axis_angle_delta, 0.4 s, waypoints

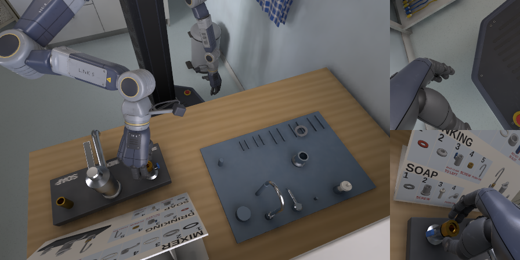R 544 -345 912, 0 -1 -100, 73 -69 1, 32, tips 15 23 124, 24 70 125, 6 70 125, -10 42 59, -22 41 53. L 82 239 435, -49 0 -87, -87 0 49, 96, tips 15 12 123, 21 -106 124, 4 -106 125, -13 -107 122, -28 -104 102. Base. Camera 812 -362 1505, -41 28 -86, 57 82 0

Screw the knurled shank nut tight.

right position: -0.1 0.1 -0.1; rotation: 0.02 0.01 1.00 42.6; gripper: 3.2; thumb: 0.0 0.0 0.0; index: 0.0 0.0 0.0; middle: 0.0 0.0 0.0; ring: 0.0 0.0 0.5; little: 0.1 -0.2 0.4
left position: 0.0 0.0 0.0
base: 0.0 0.0 0.0
